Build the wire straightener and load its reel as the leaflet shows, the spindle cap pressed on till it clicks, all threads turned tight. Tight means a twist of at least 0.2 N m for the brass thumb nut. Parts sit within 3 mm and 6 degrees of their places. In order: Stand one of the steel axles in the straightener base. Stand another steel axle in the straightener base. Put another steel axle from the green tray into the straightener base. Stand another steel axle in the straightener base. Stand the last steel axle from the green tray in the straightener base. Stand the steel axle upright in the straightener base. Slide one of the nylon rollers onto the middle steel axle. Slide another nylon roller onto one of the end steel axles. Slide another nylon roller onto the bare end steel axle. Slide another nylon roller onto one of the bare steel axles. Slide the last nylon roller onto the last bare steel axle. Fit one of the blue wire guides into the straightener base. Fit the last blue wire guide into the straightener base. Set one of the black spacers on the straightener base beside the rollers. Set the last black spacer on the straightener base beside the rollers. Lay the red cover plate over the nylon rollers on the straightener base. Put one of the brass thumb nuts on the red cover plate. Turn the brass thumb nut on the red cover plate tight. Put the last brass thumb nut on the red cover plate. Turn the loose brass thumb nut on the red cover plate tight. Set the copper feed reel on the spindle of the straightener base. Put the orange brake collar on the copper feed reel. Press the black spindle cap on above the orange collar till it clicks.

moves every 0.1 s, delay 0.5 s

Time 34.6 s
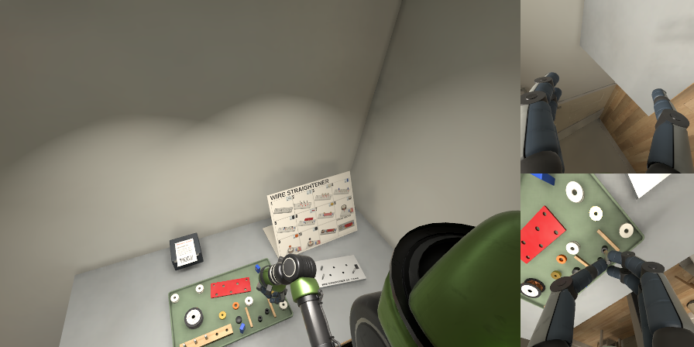C540 R512715343499600500594501467000t500492644i512509646m488506644e539663252 L390684268452567557543574449126t500575645i512426647m488426647e463658183

R562499529
R562500529
R560502529
R555510526
R547519522
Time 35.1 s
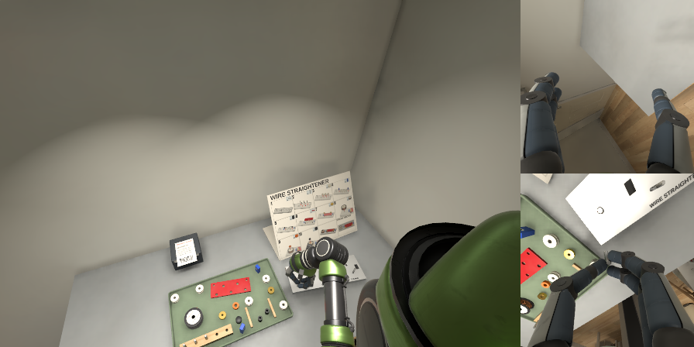C540 R535715354499600500594501467000t500492644i512509646m488506644e538663263 L390684268452567557543574449126t500575645i512426647m488426647e463658183

R533527514
R520528508
R509521503
hold
hold
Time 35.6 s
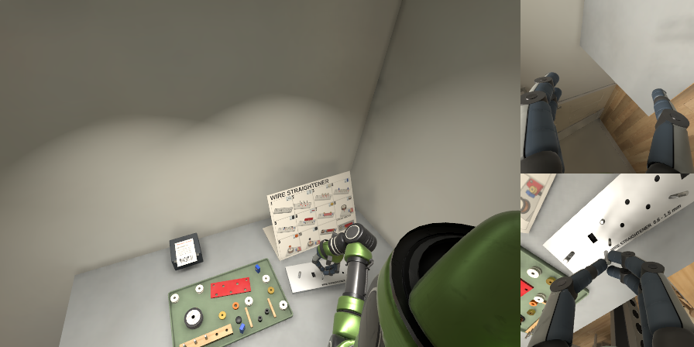C540 R560716366499600500594501467000t500492644i512509646m488506644e545661280 L390684268452567557543574449126t500575645i512426647m488426647e462658182

hold
Rt500502499i500493497
hold
hold
hold
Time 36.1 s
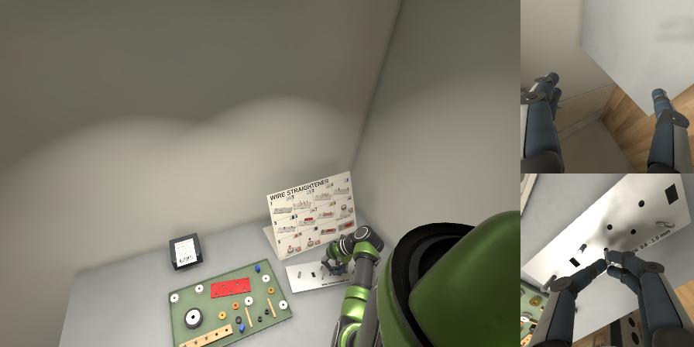C540 R569726370499600500594500467000t500492644i512509646m488506644e550659287 L390684268452567557543574449126t500575645i512426647m488426647e462658182

R499498499
hold
hold
hold
R500501499500500499500
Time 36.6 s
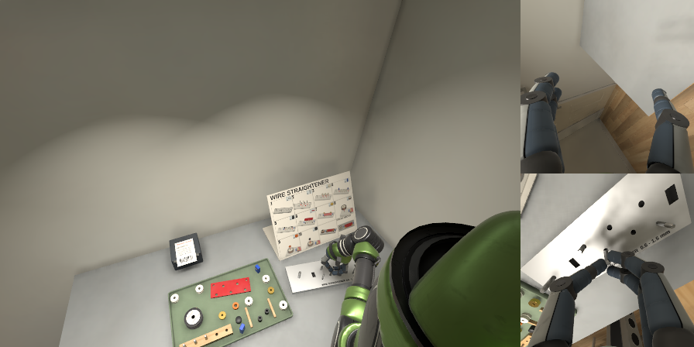C540 R569726371500600500594500467000t500491644i512509646m488506644e550659287 L390684268452567557543574449126t500575645i512426647m488426647e462658182

R500503499
R499505499
R499506498500500499500
R499505498
R499504498
R500502499
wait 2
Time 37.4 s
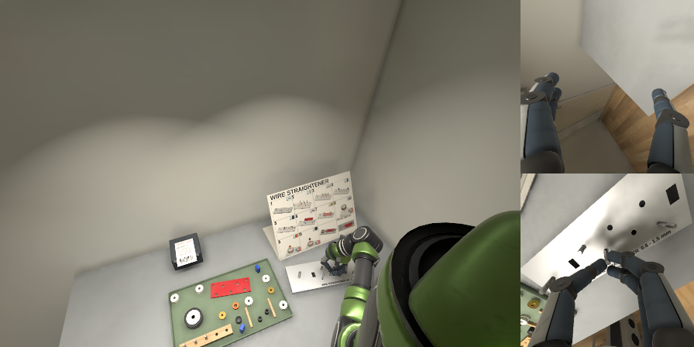C540 R569727371500600500594499467000t500491644i512509646m488506644e549659287 L390684268452567557543574449126t500575645i512426647m488426647e462658182

hold
R499505499
R498510499t500502499i500495498
R497510499t500501500i500498499
Rt500499500i500501500m500501500
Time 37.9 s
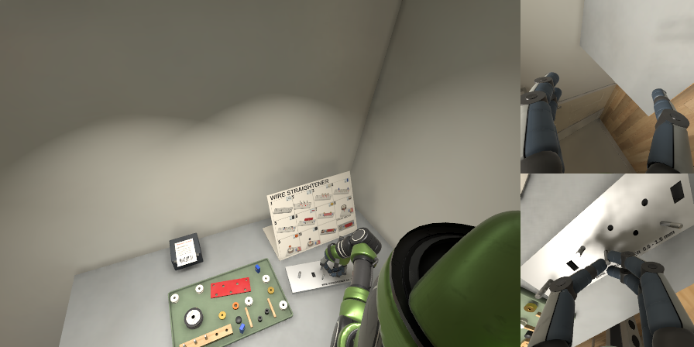C540 R569729370501600500594499467000t500491644i512509646m488506644e549659287 L390684268452567557543574449126t500575645i512426647m488426647e462658182

Rt500498500i500502500m500502500
Rt500497500i500503500m500504500
Rm500503500
Rt500498500i500502500
Rt500497500i500502500m500504501
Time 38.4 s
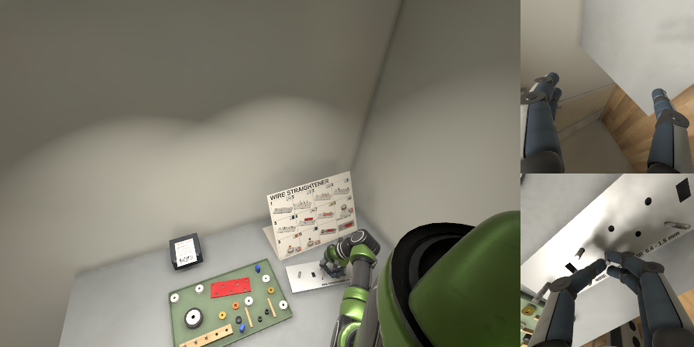C540 R568732371501600500594499467000t500491644i512509646m488506644e549659288 L390684268452567557543574449126t500575645i512426647m488426647e462658182

R500497499t500497501i500502501m500504502
R500487499m500504502
R498476497t500498501i500502501m500503502
R487470492m500503501
R472472485
R456481477t500499500i500501500m500501500
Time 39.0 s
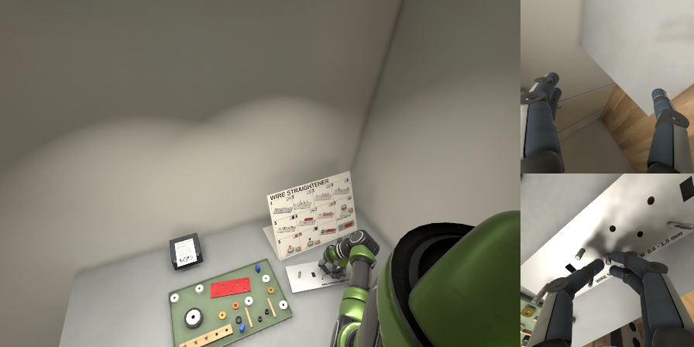C540 R568732371501600500594499467009t500486644i512513646m488511645e549659288 L390684268452567557543574449126t500575645i512426647m488426647e462658182

R445489472
R439496469
R437498468500500501500
R437499468
R437500468
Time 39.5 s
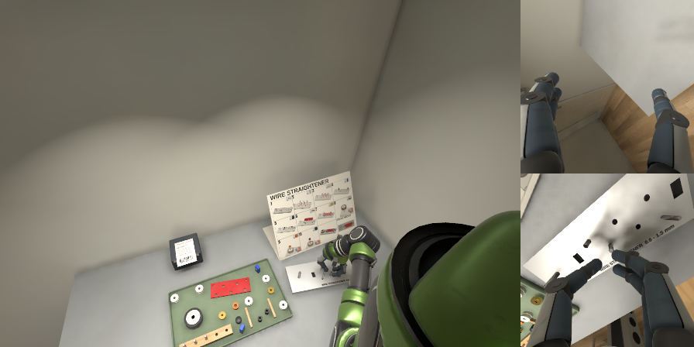C540 R564724369501600500594499467014t500484645i512515647m488515647e547660283 L390684268452567557543574449126t500575645i512426647m488426647e462658182

R437500468
R437500468
R437499469
R437499469
R437500468
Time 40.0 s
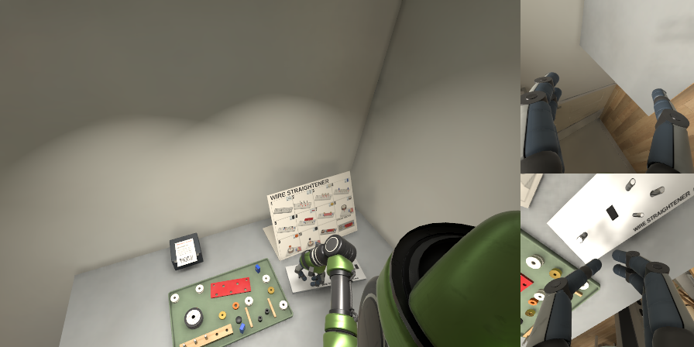C540 R538721356501600500594499467015t500483645i512516647m488515647e538663264 L390684268452567557543574449126t500575645i512426647m488426647e463658183

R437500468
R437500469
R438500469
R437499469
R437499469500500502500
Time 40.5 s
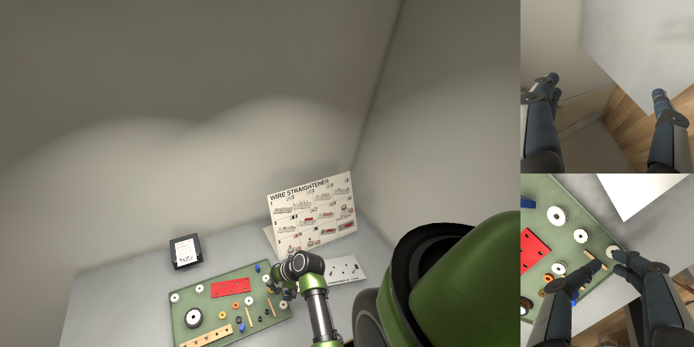C540 R511721344502600500594498467015t500483645i512516647m488515647e540663252 L390684268452567557543574449126t500575645i512426647m488426647e463658183

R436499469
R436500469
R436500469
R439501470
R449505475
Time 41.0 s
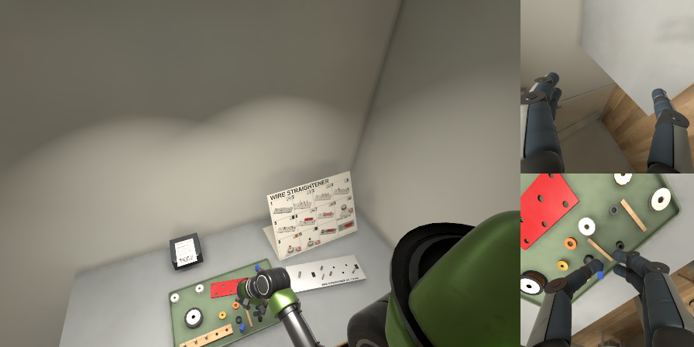C540 R485721331502600500594498467015t500483645i512516647m488515647e545662251 L390684268452567557543574449126t500575645i512426647m488426647e463658183

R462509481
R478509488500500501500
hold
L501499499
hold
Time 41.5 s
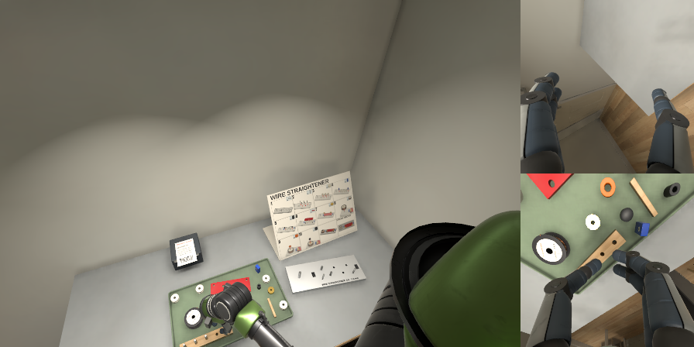C540 R461722319501600500594499467015t500483645i512516647m488515647e543663258 L390684268452567557543574449126t500575645i512426647m488426647e463658183

hold
hold
hold
R501500500
hold
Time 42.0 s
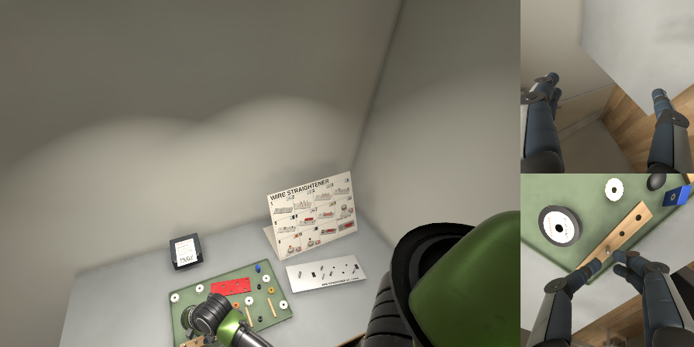C540 R451724314500600500594500467015t500483645i512516647m488515647e539663261 L390684268452567557544574449126t500575645i512426647m488426647e463658183

hold
R502502500
R503505500
R503511500
R502515500
R501517500
R501514500
R501509499
hold
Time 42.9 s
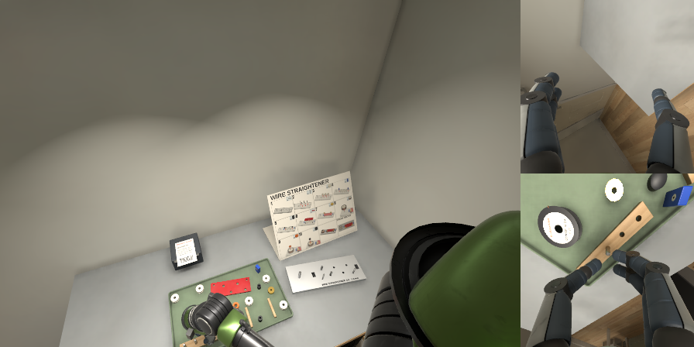C540 R451725315500600500594500467015t500483645i512516647m488515647e539663261 L390684268452567557544574449126t500575645i512426647m488426647e463658183

hold
Rt500504500i500495500m500496500
Rt500505500i500494500m500495500
Rt500505500m500495500
Rt500502499i500497499m500498499
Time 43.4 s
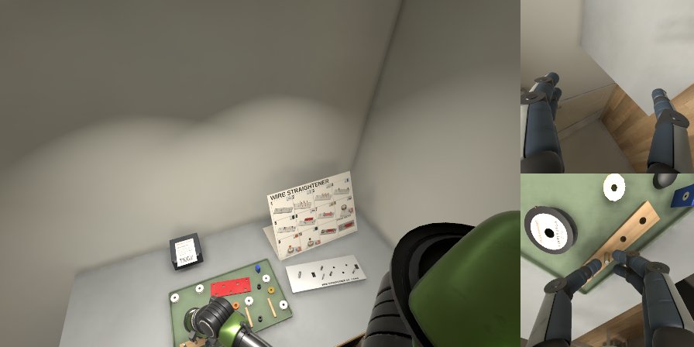C540 R452731315500600500594500467015t500483645i512516647m488515647e539663261 L390684268452567557544574449126t500575645i512426647m488426647e463658183

Rt500505498i500495498m500495498
Rt500501499i500498499m500499499
Rt500504499i500496499m500497500
Rt500506498i500494498m500496499
Rt500507498
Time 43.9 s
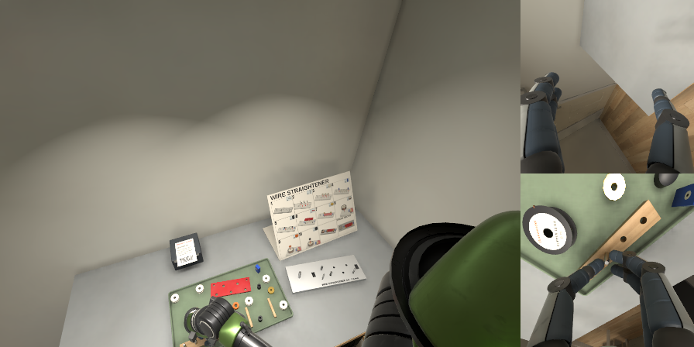C540 R452731315500600500594500467006t500488645i512511647m488511647e539663261 L390684268452567557544574449126t500575645i512426647m488426647e463658183

Rt500505498i500494498
Rt500503499
R500495500t500500501i500496499m500502501
R500487500t500499501i500497499
R502476501m500503501
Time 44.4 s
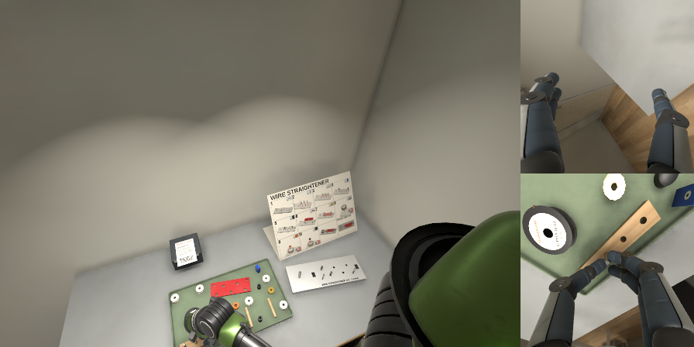C540 R452731315500600500594500467000t500491644i512509646m488507645e539663261 L390684268452567557544574449126t500575645i512426647m488426647e463658183

R506466502500499500500i500498499
R516462507500498500500t500502499i500497499m500501500
R529464513500497500500i500496499m500499500
R543473521500495500500t500503499
R553484527500494500500t500503499i500495498m500498500
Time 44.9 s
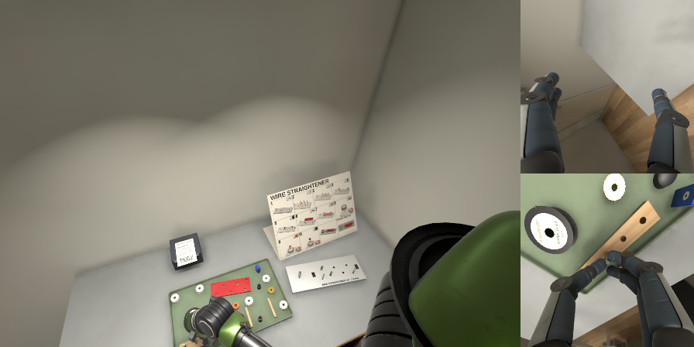C540 R452730315500600500594500467000t500490645i512509647m488506645e539663261 L390684268452567557544574449126t500575645i512426647m488426647e463658183

R560493530500493499500t500504498
R562497532500492499500t500504498i500494497m500498499
R563499532500492499500t500505498i500493497m500498499
R563500533500492500500t500505498m500498499
R563500532500492499500
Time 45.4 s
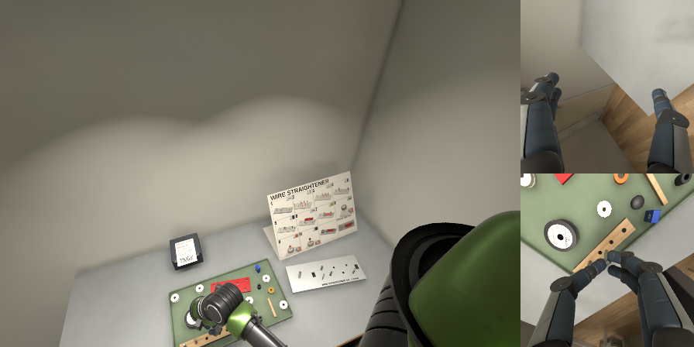C540 R462716320499600500596500470000t500491645i512509647m488507646e544663257 L390684268452567557544574449126t500575645i512426647m488426647e463658183

R563500533501493499500
R564500533501493499500i500492497
R564500533500493499500
R564500532500492499500
R564499533500492499500
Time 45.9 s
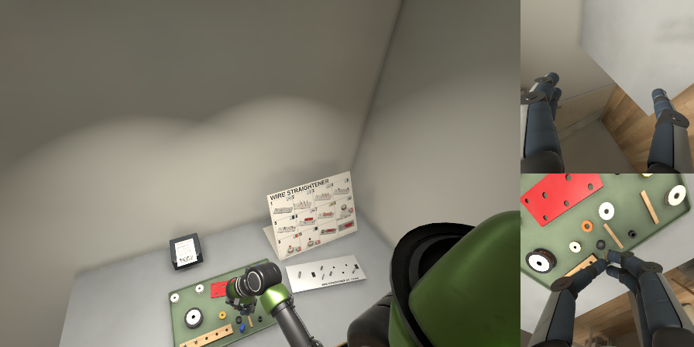C540 R485715332499600499598500480000t500492644i512508647m488505645e543663253 L390684268452567557543574449126t500575645i512426647m488426647e463658183

R564500533500492499500
R564500533500492499500
R564500533500492499500
R563499533500493499500
R563499533500493499500
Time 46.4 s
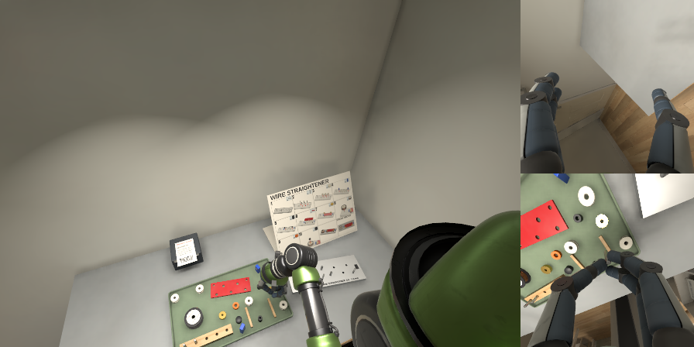C540 R513715347499600500600501492000t500492644i512508647m488504645e538663261 L390684268452567557543574449126t500575645i512426647m488426647e463658183

R563499532500493499500
R564499532500492499500
R563499531500492499500
R560504530500493499500
R554513527500494499500
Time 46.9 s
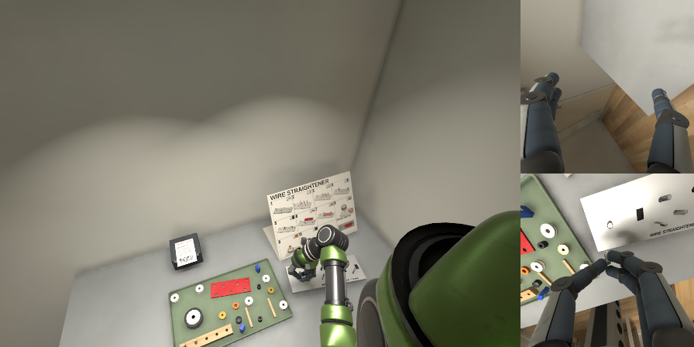C540 R537715359499600500600501502000t500492644i512508647m488504645e540662275 L390684268452567557543574449126t500575645i512426647m488426647e463658183

R542522521500495499500
R528529513500496499500
R515526506
hold
hold
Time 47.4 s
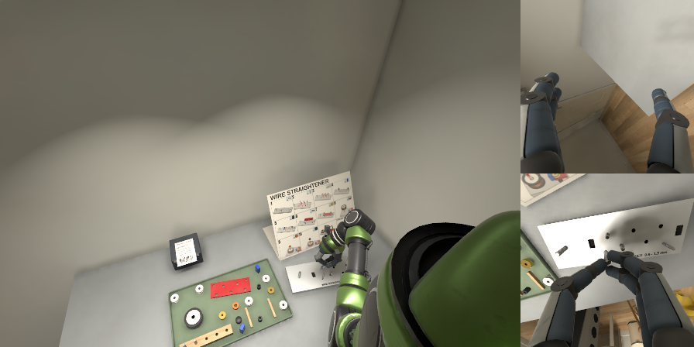C540 R566716374499600500599501514000t500492644i512508647m488504645e553654298 L390684268452567557543574449126t500575645i512426647m488426647e462658182

R500501499t500503499i500493497
Rt500501500i500495498m500502501
Rt500500501
Rt500501500
R498500500501500498500
